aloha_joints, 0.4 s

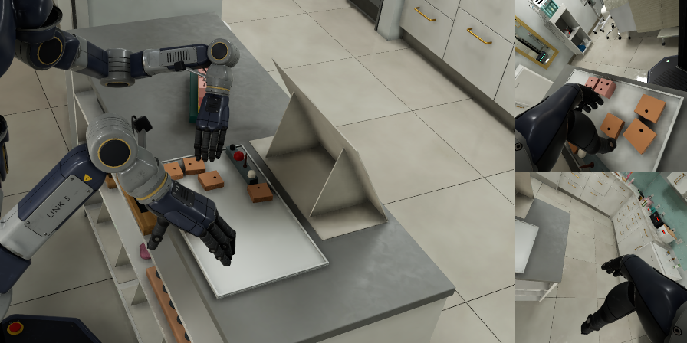R joints 71 90 -47 96 80 -98 20, 468 -363 361, 0 0 -100, 100 0 0, 96, tips 15 -12 123, 21 106 124, 4 106 125, -13 107 122, -28 104 102. L joints 51 57 -58 78 87 -103 -77, 465 238 107, -1 0 -100, 14 99 0, 65, tips 15 -7 124, 21 -87 126, 4 -87 125, -13 -87 122, -27 -90 109. Torso joints 612. Base. Camera 505 -1142 1151, 6 78 -63, 100 0 9
[0.892, 0.992, -1.019, 1.358, 1.513, -1.806, -1.339, 0.68, 0.015, -0.007, 0.124, 0.021, -0.087, 0.126, 0.004, -0.087, 0.125, -0.013, -0.087, 0.122, -0.027, -0.090, 0.109, 1.241, 1.570, -0.825, 1.682, 1.388, -1.715, 0.352, 1.00, 0.015, -0.012, 0.123, 0.021, 0.106, 0.124, 0.004, 0.106, 0.125, -0.013, 0.107, 0.122, -0.028, 0.104, 0.102, 0.612, 0.000, 0.000, 0.000]

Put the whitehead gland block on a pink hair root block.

[0.706, 1.048, -1.097, 1.272, 1.577, -1.813, -1.498, 0.68, 0.015, -0.007, 0.124, 0.021, -0.087, 0.126, 0.004, -0.087, 0.125, -0.013, -0.088, 0.122, -0.027, -0.089, 0.109, 1.241, 1.569, -0.825, 1.683, 1.388, -1.715, 0.352, 1.00, 0.015, -0.012, 0.123, 0.021, 0.106, 0.124, 0.004, 0.106, 0.125, -0.013, 0.107, 0.122, -0.028, 0.104, 0.102, 0.612, 0.000, 0.000, 0.000]
